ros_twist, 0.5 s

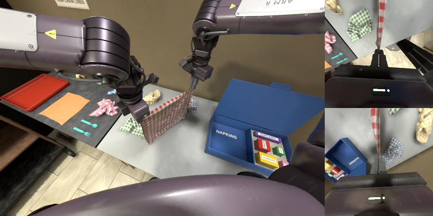R 515 -215 315, -1 0 -100, 87 50 -1, 2. L 363 47 315, 0 0 -100, -87 -50 0, 2. Base. Head -8 52. Camera 130 -11 671, 61 -9 -79, -14 -99 0

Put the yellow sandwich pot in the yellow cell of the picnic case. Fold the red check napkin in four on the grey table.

right_twist: {linear: {x: -0.033, y: -0.017, z: -0.056}, angular: {x: 0.00, y: 0.00, z: 0.00}}
right_gripper: {position: 0.000}
left_twist: {linear: {x: -0.031, y: -0.017, z: -0.058}, angular: {x: 0.00, y: 0.00, z: 0.00}}
left_gripper: {position: 0.004}
cmd_vel: {linear: {x: 0.000, y: 0.000}, angular: {z: 0.000}}
head: {pan: 0.00, tilt: 0.00}
